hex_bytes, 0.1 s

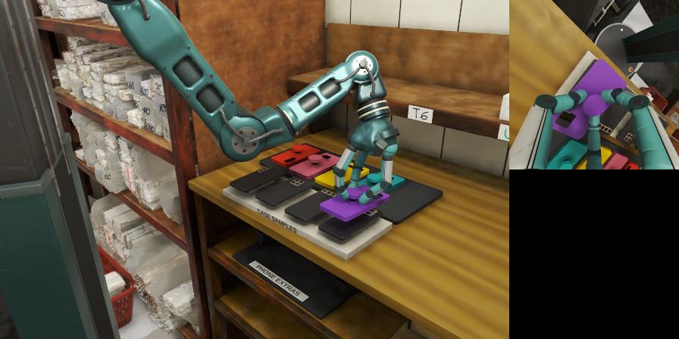R 176 428 778, -30 95 -12, -76 -16 63, 27, tips 0 -21 152, 18 10 151, -21 12 152. Base. Camera 529, -2 42 91, 100 6 0

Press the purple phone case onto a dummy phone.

7FB7FB87382E7DC7E7EA480080080080080D801800800800800800800
